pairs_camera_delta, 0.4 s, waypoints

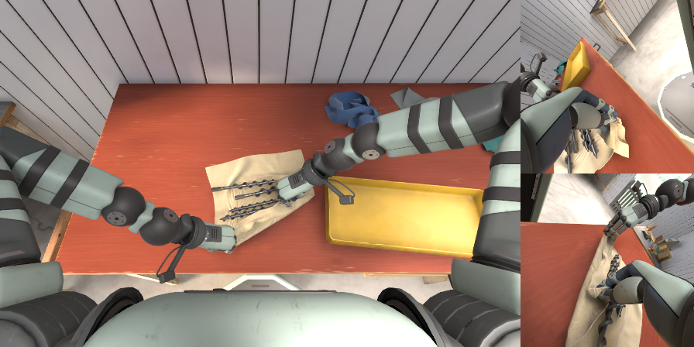R 75 74 661, -1 47 88, -97 21 -12, 0, tips 11 36 105, 18 44 106, 4 43 106, -11 38 102. L -87 184 615, 0 46 89, -100 6 -3, 0, tips 13 -41 104, 20 -46 107, 3 -40 106, -11 -38 102. Base. Head 0 62. Camera 1516, 0 -47 -88

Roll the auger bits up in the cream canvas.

R: position x=+17 y=+14 z=-34 rotation rx=-3.9 ry=+2.0 rz=+3.2 thumb thumb_x=+7 thumb_y=+42 thumb_z=-27 index index_x=-3 index_y=-26 index_z=-14 middle middle_x=+0 middle_y=-14 middle_z=-8 ring ring_x=+0 ring_y=+0 ring_z=+0 | L: position x=+0 y=+0 z=+0 thumb thumb_x=+6 thumb_y=-37 thumb_z=-26 index index_x=-5 index_y=+29 index_z=-16 middle middle_x=+2 middle_y=+15 middle_z=-9 ring ring_x=+0 ring_y=+1 ring_z=+0 | base forward=+0 left=+0 turn_left=+0.0 | head pan=+0.1 tilt=-0.1
